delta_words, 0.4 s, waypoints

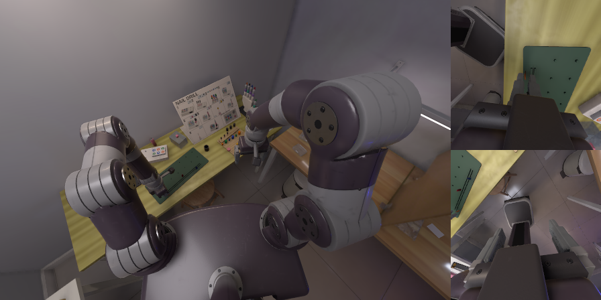R 97 562 322, 0 100 0, 99 0 14, 94. L -315 837 273, 0 100 0, -61 0 80, 12. Base. Camera 1677, 0 84 54, 100 0 0

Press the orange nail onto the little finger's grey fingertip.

R right 0 L down 20 ccw 1 B500500500
